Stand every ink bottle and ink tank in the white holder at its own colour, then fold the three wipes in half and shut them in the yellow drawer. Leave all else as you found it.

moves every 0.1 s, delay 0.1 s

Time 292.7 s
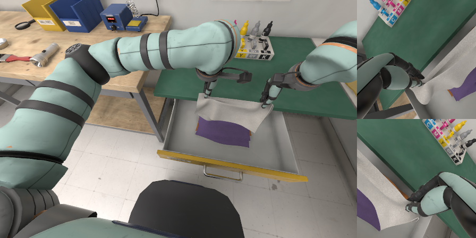C560 R568578306495596473517527595000t513531605i518541605m502538605e618504248 L523578314493596474478473406000t510454602i518449606m504436604e445540309 E510546

R506516471494500501500 L505516470495500501500
R501518472495500500500 L500518471496500500500
R498521474496500500500 L497522474496500500500
R496524476497500500500e502506503 L496525476497500501500
R496527479498500500500 L496527478497500501500
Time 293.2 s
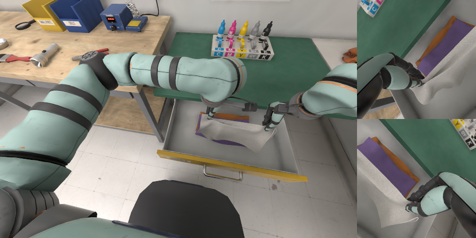C560 R570589291493593465517536592000t513531605i518541605m502538605e623509242 L524590299492594466479465409000t510454602i519449607m504436604e450545309 E510546

R497527482 L496527481e500524497
R497521486499500500500 L496521486
R497513491 L497513491
R498506496 L498506495
R499501498
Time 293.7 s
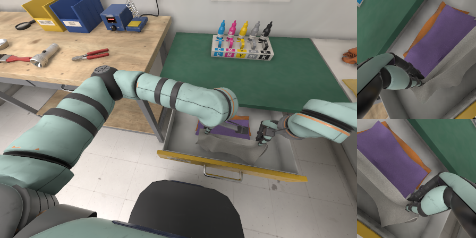C559 R568601283493593463517538591000t513531605i518541605m502538605e623513245 L523601292491593464479463409000t510454602i519449607m504436604e451553308 E510546

hold
L499499499
hold
hold
hold
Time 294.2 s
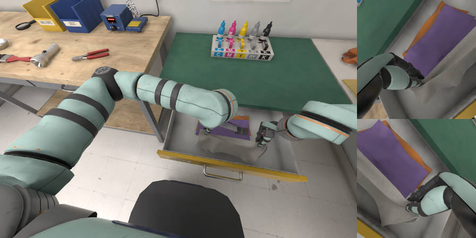C559 R568601283493593463517538591000t513531605i518541605m502538605e624514245 L523602292491593464479463409000t510454602i519449607m504436604e451554308 E510546

hold
hold
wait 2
R499500505 L500500503500501500500
R499502509502500500500 L501501507500501499500
R500503512503500500500 L501503511501501499500
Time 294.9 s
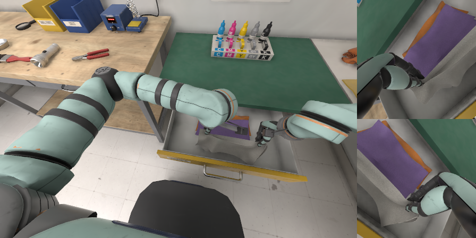C559 R568602284493593463517538591000t513531605i518541605m502538605e623514246 L523602292491593464478463410000t510454602i519449606m504436604e451554308 E510546

R501504514503500499500 L501505513502500499500
R501505515503499499500 L501505513503499499500
R501506514503499499500 L500506513504499499500
R502506513504500499500 L500507512504500499500
R502506513504500499500 L501507512504500499500e498514497
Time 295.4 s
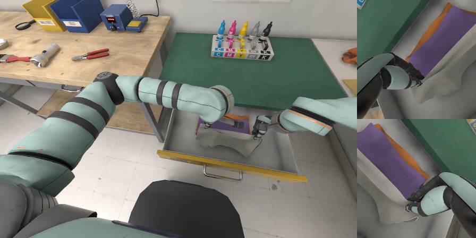C559 R569605291494594467516533593000t513531605i518541605m502538605e622516250 L525605299492594467478466408000t509453602i518450606m504436604e449558307 E510546

R501508512504500499500 L501507512504500499500
R501508512504500499500 L501508512504500499500
R502508512505500499500e497506509 L500509512504500499500
R501508510505500500500e497505509 L500509510504500499500
R500504505503500500500 L500505506503500499500
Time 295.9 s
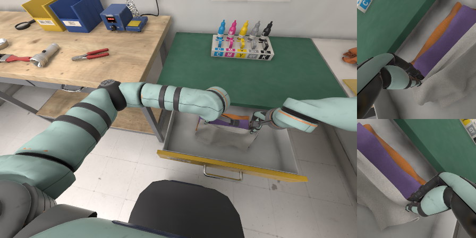C560 R570610299496597475517526595000t513531605i518541605m502538605e620519254 L526610307494596474478474406000t509453602i519450606m504436604e449564306 E510546

hold
R499499499
hold
hold
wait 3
R501503503502500499500 L499502504503499499500
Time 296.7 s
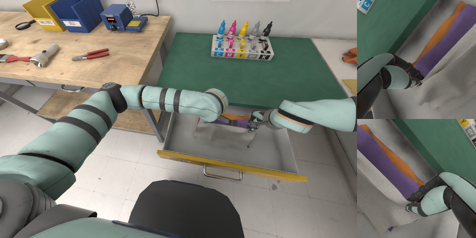C560 R570612301496597477517523596000t513531605i518541605m502538605e620520256 L526612309494597477477476406000t508453602i519450606m504436604e448565305 E510546

R502508508504500499500 L500507508505499498500
R501510510505500499500 L500510510505500498500
R501511510505500499500 L500510510505500499500
R501511509505500499500 L500511509505500499500
R502511508504500499500 L500511509504500499500
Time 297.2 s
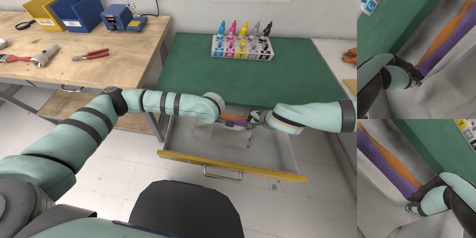C560 R571617305497599483517517597000t513531605i518541605m502538605e619524258 L527616313496599484478484404000t508453602i519450606m504436604e448568304 E510546

R502511509504500499500 L500511510504500499500
R501510510505500499500 L500511510505500499500
R501509511504500499500 L500510511504500499500
R502508511503500499500 L501508512503500499500
R502505509 L500505510502500499500
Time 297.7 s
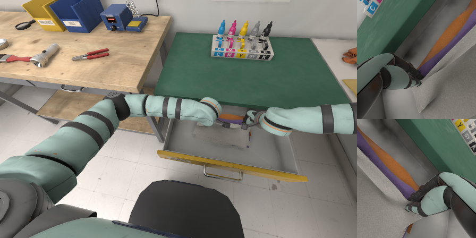C560 R572623311498600491517509598000t513531605i518541605m502538605e618530262 L527623319498600492477491403000t508453602i519450606m504436604e448572302 E510546

R501502506502500500500 L499502506
R500500503 L499500503
hold
hold
Rm502492496 Lt508481490m500501500
Rt502520491i498489494m501498498 Lt506491495i498514494
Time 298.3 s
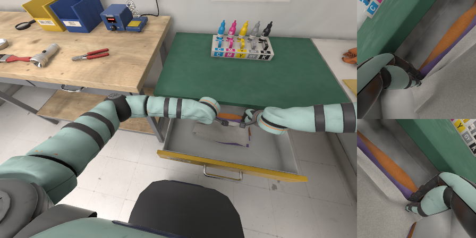C560 R573625315499600493517507598000t513531605i518541605m502538605e617532263 L528625323498600493477493403000t508453602i519450606m504436604e448573302 E510546

Rt500502497i500507500m501510500 Lt504513502i499500498m500502500
Rt500489499i500516500m500518501 Lt505523503i499489499m500502501
Rt499486500i499518500m501516500 Lt506529503i500487500m500502501
Rt499485501i499516500m501515500 Lt505528501i500486500
Rt500493501i499507500m500507500 Lt501514500i500494500
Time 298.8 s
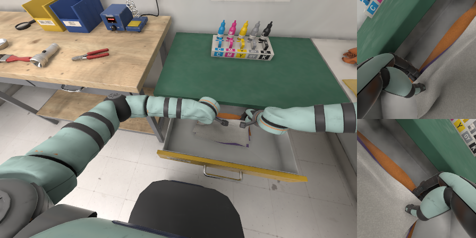C560 R573625315499600493517507598015t513525604i519553605m503553605e617532263 L528625323498600493477493403017t512470604i518443605m504438605e448573302 E510546

Rt500498500 Lt499505500i500499500
Ri500499500
hold
Lt500499500
Lt500499500
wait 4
R499497499 L499498499
R499492499500501499500 L499493499501500500500
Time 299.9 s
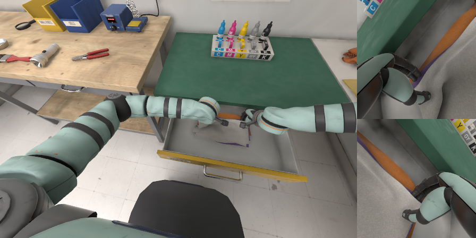C560 R573625315499600493517507598029t513519604i518560605m503560605e617532263 L528625323499600493477493403032t513483605i518438605m504438605e448573302 E510546

R499487498 L499488499
R499482497501500499500 L499483497501500499500
R499479496 L498479496501500499500
R499478495 L498478495501500500500
R498478495501500500500 L498478495
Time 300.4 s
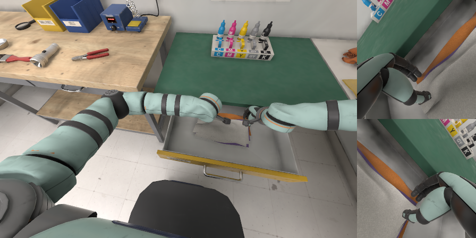C560 R573617314500600494518506598029t513519604i518560605m503560605e618527261 L528617322499600495477495403032t513483605i518438605m504438605e447571303 E510546

R498478495 L498478495
R498479496 L499479496
R499483498 L499483497
R500487498 L498487498
R503485496500498500500 L493483499500501500500
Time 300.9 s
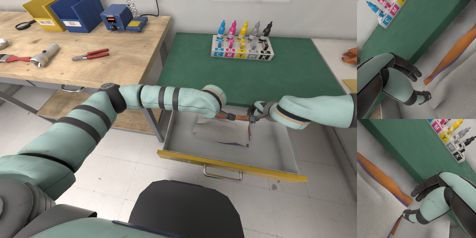C559 R573607312500600495518505598029t513519604i518560605m503560605e620521256 L527608320499600495477495403032t513483605i518438605m504438605e448566305 E510546

R506480493500496500500 L489478498500503500500
R507477492500495500500 L487476497500504500500
R507478492500495500500e504487482 L487476498500504500500
R504487495499497500500e502491490 L491485498
hold
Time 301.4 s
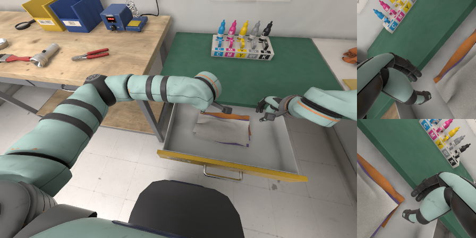C560 R576597309500600495511505599029t513519604i518560605m503560605e623515246 L522596319499600496472496404032t513483605i518438605m504438605e442559307 E510546

hold
hold
R499498499 L499498499
hold
R499497499 L498498500
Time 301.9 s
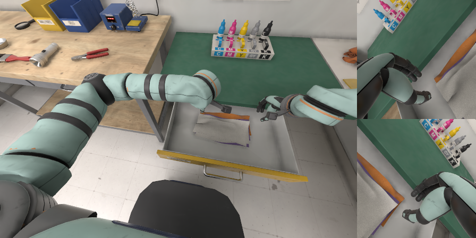C560 R576597309500600494510506599029t513519604i518560605m503560605e623514245 L522596319499600495472495404032t513483605i518438605m504438605e441558307 E510546

hold
hold
hold
B496500500
B483500500
R499497497 L498497497 B468500500
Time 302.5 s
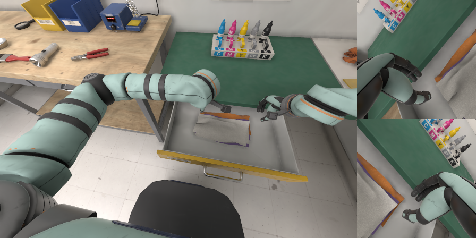C560 R576597308500600494510506599029t513519604i518560605m503560605e623514245 L521596319499600495472495404032t513483605i518438605m504438605e441558307 E510546

B457500500
B452500500
B456500500
B468500500
L500503506 B485500500
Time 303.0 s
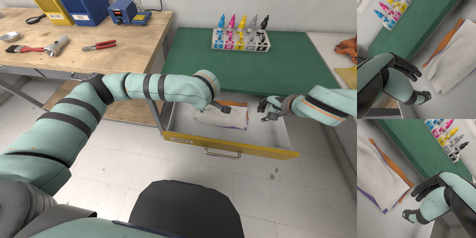C559 R577596309500600495510505599029t513519604i518560605m503560605e624514247 L521595320499600496472496404032t513483605i518438605m504438605e441558309 E510546

hold
hold
hold
hold
hold
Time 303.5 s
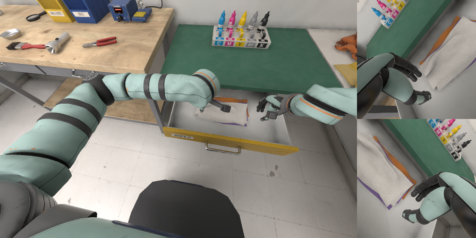C560 R576597308500600494510506599029t513519604i518560605m503560605e623514244 L521596319499600495472495404032t513483605i518438605m504438605e440558306 E510546

hold
hold
hold
hold
R504497496 L502498489501501499500t500498500i500502500m500502500
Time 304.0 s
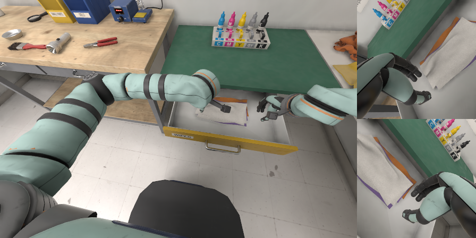C560 R576597309500600494510506599029t513519604i518560605m503560605e624514245 L521596319499600495472495404032t513483605i518438605m504438605e441558307 E510546

R509497494500499500500 L506499478503503499500t500492500i500508500m500507500
R514496492 L510501470504505499500t500493500i500507500
R517496491499499500500 L512503466504505499500t500492498i500505499m500502499
R518496490 L513504464505505499500t500499500i500502500m500502500
R519496491499499500500 L512506463505505498500t500497500i500504500m500505500
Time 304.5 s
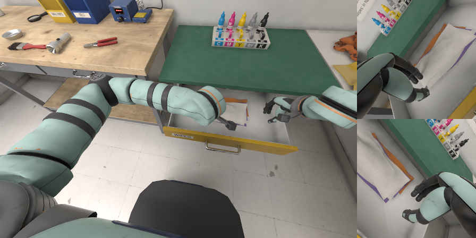C560 R583596306500600494509506599029t513519604i518560605m503560605e627515238 L526597308500600501466501406018t513476604i518445605m504444605e446559307 E510546

R518496491499499500500 L511507463504505498500m500504501
R517495491499499500500 L510508463504504498500t500497500m500504500
R518495491499499500500 L509509463504504498500t500492498i500506498m500503499
R518496491 L508510463503504498500t500499500i500501500m500502500
R514497493499499500500 L508512465503503498500t500494498i500504499m500503499
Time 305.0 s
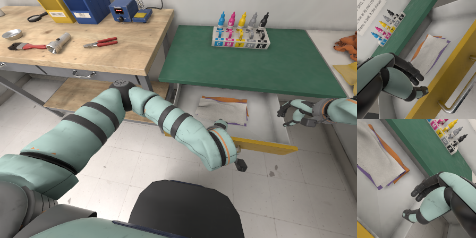C560 R593594301499600492507508599029t513519604i518560605m503560605e630516226 L533602288504599510458511410010t513472604i518450605m504449605e459563304 E510546

R508497495 L508516467504503498500t501488495i499508497m500505498
R503498497 L508523474504504498500t500502501i500499501m500499500
R500498499 L507529481503504498500i500496501
L505533489502503498500e502521489
L503533495502502499500e494525489
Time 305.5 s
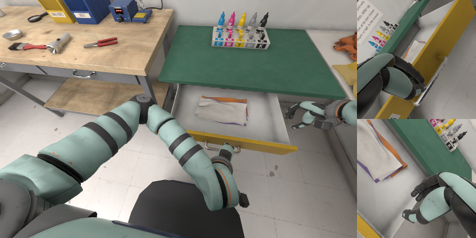C560 R598594299499600491506509599029t513519604i518560605m503560605e631517221 L538614273509598516452518414004t513468603i517452605m504451605e470572298 E510546

L501526497501502499500e491524489
L500517498e491518492
L499508499e495509496
Le498502500
hold
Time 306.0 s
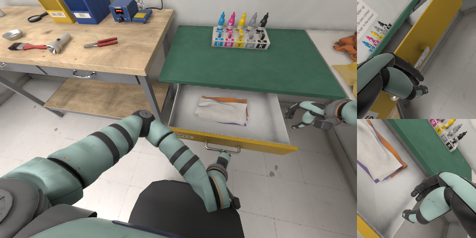C560 R598594299499600491506509599029t513519604i518560605m503560605e631517221 L539627272510598518451520415010t513472605i518450605m504449605e467583292 E510546

hold
L500499502
L500500505
L500501506
L500501506
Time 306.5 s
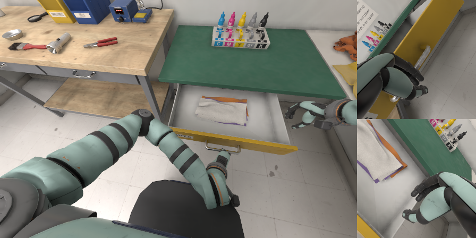C560 R598594299499600491506509599029t513519604i518560605m503560605e631517221 L539628273510598518451520415009t513472605i518450605m504450605e466582293 E510546

L501501506
L501501508m499497502
L501500509m499496502
L501499510m499495502
L500499511500500500500m499495502
